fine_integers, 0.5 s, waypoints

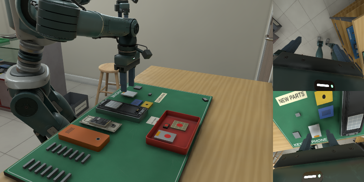R 299 -341 60, 0 0 -100, -70 -71 0, 50. L 453 242 196, 0 0 -100, 0 -100 0, 110. Base. Camera 65 -1098 383, 31 86 -40, 94 -33 1
29884,-34096,5975,-29059,11909,53,5010,45298,24230,19568,31416,28,3,11000,0,0,0

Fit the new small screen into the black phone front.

30693,-33118,4183,-29029,11903,36,5010,45281,24227,19572,31408,25,-3,11000,-1,10,-3
